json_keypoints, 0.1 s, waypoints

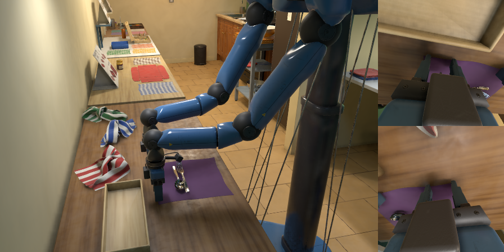R 571 -99 820, 0 0 -100, 0 -100 0, 50. L 574 98 819, 0 0 -100, -1 -100 0, 50. Base. Camera 647 1065 1540, -18 -89 -42, -98 21 -2
{"right": {"points": [571.2, -98.7, 939.9, 571.6, -64.3, 819.9, 571.3, -133.8, 820.0]}, "left": {"points": [574.5, 98.0, 939.0, 574.1, 62.8, 819.1, 574.6, 132.5, 818.9]}, "base": [0.0, 0.0, 0.000]}

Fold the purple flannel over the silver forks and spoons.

{"right": {"points": [570.6, -99.2, 931.0, 571.2, -64.7, 810.9, 571.0, -134.3, 811.1]}, "left": {"points": [574.6, 98.3, 931.0, 574.7, 63.2, 811.1, 574.8, 132.8, 810.9]}, "base": [0.6, 0.1, 0.000]}
